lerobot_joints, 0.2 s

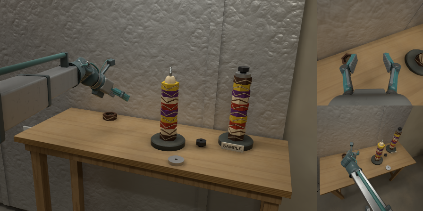R joints -14 87 201 202 -41 -46 -127, 1059 139 141, 76 -30 -57, -36 -93 1, 70. Torso joints 567. Camera -42 -410 506, 90 31 -31, 34 -94 3
{"j1.pos": -13.9, "j2.pos": 87.0, "j3.pos": 200.5, "j4.pos": 201.9, "j5.pos": -41.2, "j6.pos": -45.8, "j7.pos": -126.9, "grip.pos": 72, "t1.pos": 566.6}

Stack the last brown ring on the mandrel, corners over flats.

{"j1.pos": -14.3, "j2.pos": 85.2, "j3.pos": 211.5, "j4.pos": 212.8, "j5.pos": -32.6, "j6.pos": -37.1, "j7.pos": -138.9, "grip.pos": 72, "t1.pos": 566.6}
